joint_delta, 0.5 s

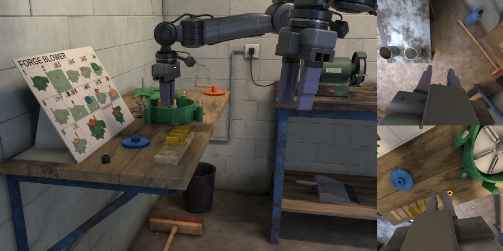R joints -12 -1 8 101 9 -88 24, 353 -307 957, 0 -1 -100, -66 -75 1, 17. L joints -34 7 -7 134 11 -93 4, 260 243 1072, 12 1 -99, 9 -100 0, 39. Torso joints 702. Base. Camera 631 791 1217, -29 -91 -29, -95 30 0

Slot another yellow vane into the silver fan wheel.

R538523301428529537580500 L500499500500500500499500 B500500500
